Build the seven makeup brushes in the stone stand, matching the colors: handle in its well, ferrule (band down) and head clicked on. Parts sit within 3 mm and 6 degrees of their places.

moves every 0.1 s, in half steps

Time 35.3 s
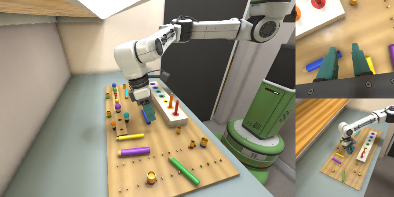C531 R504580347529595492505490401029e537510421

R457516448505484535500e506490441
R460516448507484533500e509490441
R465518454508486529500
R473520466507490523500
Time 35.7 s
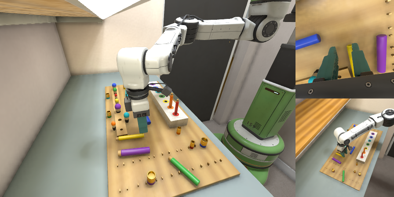C531 R496583336508600499518498402029e539509408

R483512476503494518500
R492510488
hold
R500500500
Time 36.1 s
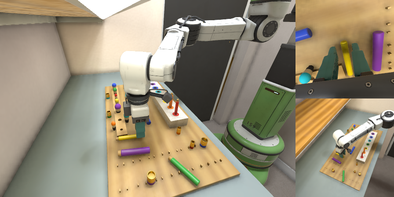C531 R494585334502600500519500402029e540510404

hold
hold
hold
R499514502
R499530502
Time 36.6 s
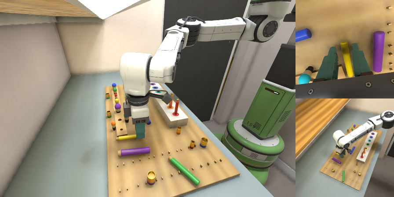C531 R494587334502600500519500402029e540511404

R500530500
R500516500
R500506500
hold
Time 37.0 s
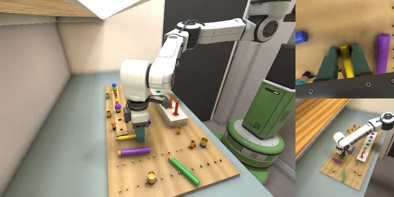C531 R494590334502600500519500402029e540513403

hold
R500498500500500500471
hold
hold
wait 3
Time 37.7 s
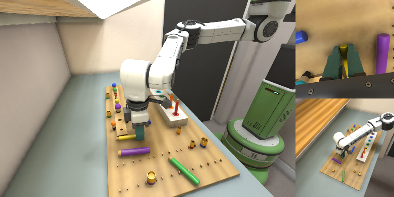C531 R494590334502600500519500402014e540513403

hold
hold
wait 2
R504490501500490500500
R509482505500480500500
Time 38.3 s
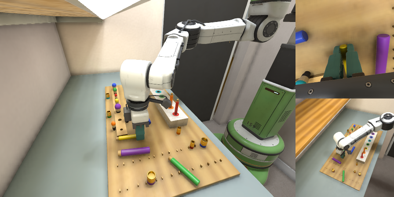C531 R494590334502600500522500402013e540513404

R514480511500470500500e494480523
R517486514500464500500e495478529
R520490513500462500500
R522494515500460500500
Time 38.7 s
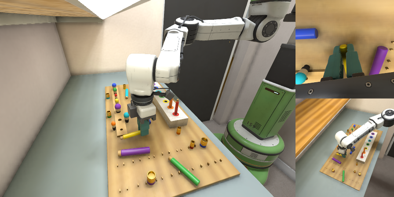C531 R497587336501600501542500409013e539509409

R523494513500460500500
R522496515500460500500
R523498513500462500500
R522498515500462500500
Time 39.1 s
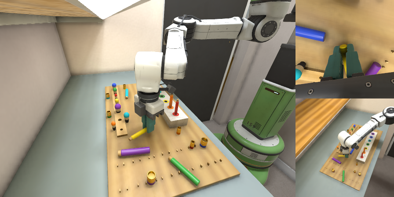C531 R502586339501600501566500425013e538509415

R522498515500460500500e497490520
R520498516501460498500
R522498515501462498500
R520498516500462500500
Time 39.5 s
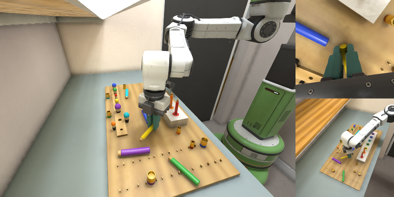C531 R507586342501600502587500450013e538508419

R520498516500460500500
R520500516500460500500e498494522
R519502515500464500500e499492517
R517502514501468498500
